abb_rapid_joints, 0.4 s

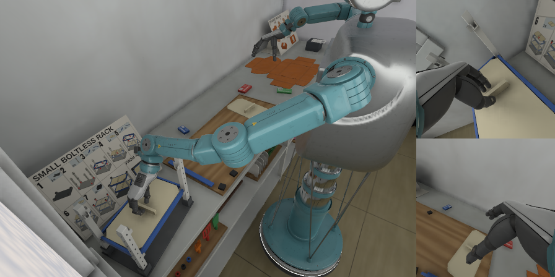R joints 57 91 -54 133 68 -50 67, 412 -301 354, 8 39 -92, 99 -15 2, 96, tips 15 -12 123, 21 106 124, 4 106 125. L joints 64 44 -72 46 37 -80 105, 530 565 143, 2 4 -100, 7 -100 -4, 21, tips 15 -28 124, 21 -64 126, 4 -64 125. Torso joints 406. Base. Camera 72 845 835, 40 -64 -65, -88 -48 -6
T_ROB_R: MoveAbsJ [56.7,90.8,-53.8,133.2,68.5,-50.0,67.1], vmax, fine, tool0;
T_ROB_R: g_MoveTo 96.0;
T_ROB_R: Set_thumb [15.1,-12.0,123.1];
T_ROB_R: Set_index [21.2,105.6,124.3];
T_ROB_R: Set_middle [4.1,106.3,125.3];
T_ROB_L: MoveAbsJ [64.3,43.6,-72.1,46.3,36.6,-79.8,105.3], vmax, fine, tool0;
T_ROB_L: g_MoveTo 21.2;
T_ROB_L: Set_thumb [15.4,-27.9,124.1];
T_ROB_L: Set_index [21.5,-64.1,125.6];
T_ROB_L: Set_middle [3.7,-64.1,125.1];
Set_torso [406.4];
Set_base [0.0,0.0,0.0];

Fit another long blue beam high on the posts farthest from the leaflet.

T_ROB_R: MoveAbsJ [56.8,90.9,-53.7,133.3,68.7,-50.1,67.0], vmax, fine, tool0;
T_ROB_R: Set_thumb [15.0,-12.0,123.1];
T_ROB_L: MoveAbsJ [69.8,45.8,-74.7,59.2,38.1,-89.2,105.1], vmax, fine, tool0;
T_ROB_L: g_MoveTo 36.2;
T_ROB_L: Set_thumb [15.4,-21.0,124.1];
T_ROB_L: Set_index [21.5,-72.7,124.8];
T_ROB_L: Set_middle [4.6,-72.6,125.1];
